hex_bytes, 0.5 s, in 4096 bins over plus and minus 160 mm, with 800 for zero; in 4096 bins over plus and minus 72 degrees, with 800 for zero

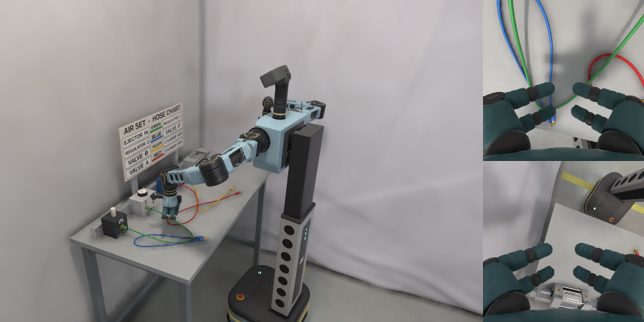R 187 731 1998, 0 100 0, -3 0 -100, 26, tips 19 -21 109, 19 22 109, -19 21 109, -19 -21 109. L -285 890 1265, 0 100 -1, 5 1 100, 21, tips 19 18 109, 19 -18 109, -19 -18 109, -19 19 109. Base. Camera 971, 2 42 91, 100 -4 0

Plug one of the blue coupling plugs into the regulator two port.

7FB7FF801800800800C358008008008008008008008008008008008007F87399147E97FF853D0E800800800800800800800800800800800800800800800
